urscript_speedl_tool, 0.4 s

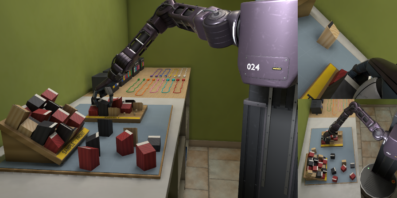R -197 318 1141, 1 100 1, -99 1 14, 39, tips 13 12 104, 21 65 105, 6 64 105, -9 36 47, -18 35 43. Base. Camera 393, -1 25 97, 100 2 0

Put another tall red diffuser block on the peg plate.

speedl(in_tool([0.005, -0.003, -0.064, -0.02, 0.00, -0.02]), a=5)
rq_move(91)
set_thumb([-0.003, -0.010, 0.000])
set_index([-0.002, 0.014, 0.000])
set_middle([-0.002, 0.013, 0.000])
set_ring([0.000, -0.006, 0.015])
set_little([-0.001, -0.006, 0.011])
set_base([0.000, 0.000, 0.000])
